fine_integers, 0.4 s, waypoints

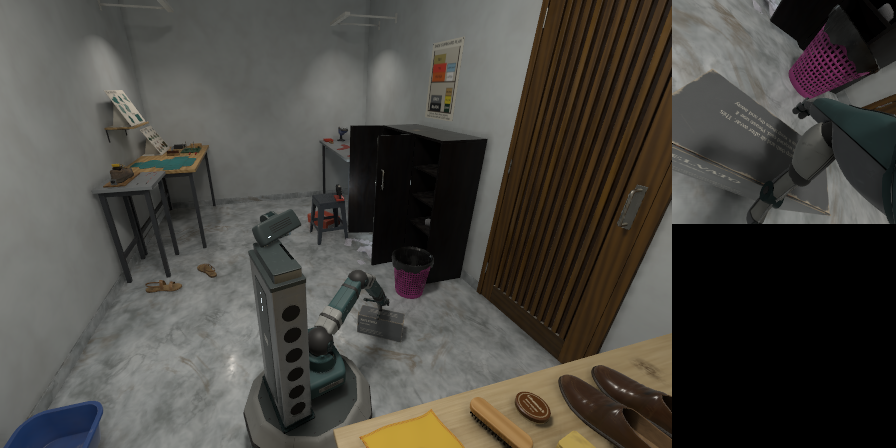R 653 331 152, 0 -7 -100, 84 54 -4, 96, tips 15 -33 109, 21 127 109, 4 129 109. Base. Camera -348 -885 1460, 44 80 -41, 88 -48 0
65284,33135,15216,14800,27287,-922,9600,1543,-3318,10904,2071,12680,10885,449,12882,10920,0,0,0

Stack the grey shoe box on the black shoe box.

65118,33026,12939,14803,27291,-837,9600,1553,-2442,11463,2079,11824,11413,450,12251,11293,-5,0,3
